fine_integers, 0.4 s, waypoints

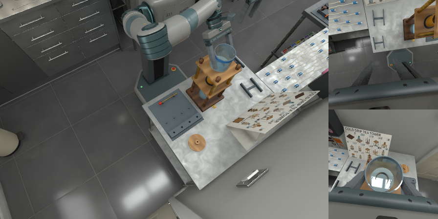R 512 6 1180, 64 3 -77, 5 -100 0, 100. L 352 311 1174, 0 0 -100, 0 -100 0, 73. Base. Camera 812 -561 1901, -31 23 -92, 56 83 2
51164,565,118011,-29348,-761,-10670,9957,35210,31145,117441,-31408,-16,36,7312,0,0,0

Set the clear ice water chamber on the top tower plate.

51112,637,116886,-29352,-765,-10664,8951,35200,31152,117443,-31412,-16,37,7312,-9,-17,0
